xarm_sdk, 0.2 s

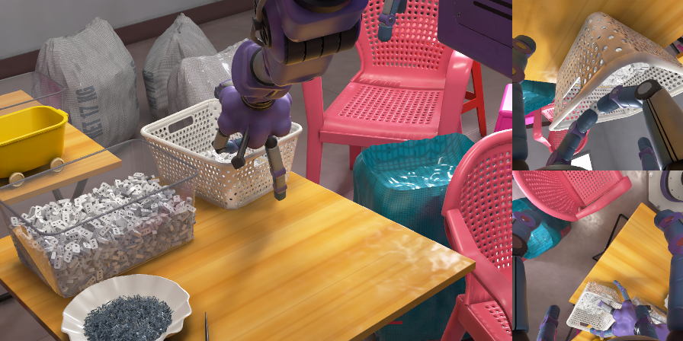R 663 -190 350, 0 0 -100, -12 99 0, 195, tips 0 -110 179, 109 0 179, 0 109 179, -109 0 179. L 842 94 112, 64 -10 -76, -9 97 -21, 7, tips 0 13 162, 115 0 177, 0 -14 163, -115 0 177. Camera -462 531 759, 84 -29 -46, -35 -94 -5
right.set_servo_cartesian([663.4, -190.3, 350.2, 180.0, 0.0, -173.1])
right.set_gripper_position(850)
right.move_thumb(0.0, -109.6, 178.9)
right.move_index(109.4, 0.0, 179.0)
right.move_middle(0.0, 109.4, 179.0)
right.move_ring(-109.4, 0.0, 179.0)
left.set_servo_cartesian([842.0, 93.7, 111.6, -164.8, 38.0, -165.4])
left.set_gripper_position(31)
left.move_thumb(0.0, 12.9, 162.2)
left.move_index(115.3, 0.2, 176.8)
left.move_middle(0.0, -13.9, 162.6)
left.move_ring(-115.4, 0.3, 176.7)

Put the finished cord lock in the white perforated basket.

right.set_servo_cartesian([663.5, -190.4, 350.3, 180.0, 0.0, -173.1])
left.set_gripper_position(24)
left.move_thumb(0.0, 13.5, 162.2)
left.move_index(115.0, 0.2, 176.9)
left.move_middle(0.0, -14.4, 162.6)
left.move_ring(-116.1, 0.3, 176.2)
